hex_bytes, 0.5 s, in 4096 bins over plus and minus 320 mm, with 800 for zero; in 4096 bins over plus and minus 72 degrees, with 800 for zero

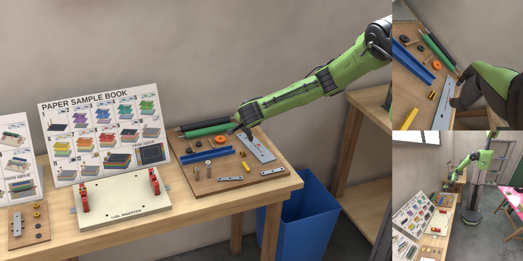R 176 934 1282, 30 93 21, -30 -12 95, 23, tips 15 21 125, 15 73 125, 7 43 74, -10 40 66. Base. Camera 1052, -1 58 81, 100 1 0

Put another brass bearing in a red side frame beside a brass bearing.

89B7E39018768327F5DF38008287FD8027DC7FB8008017F98008037F9804800800
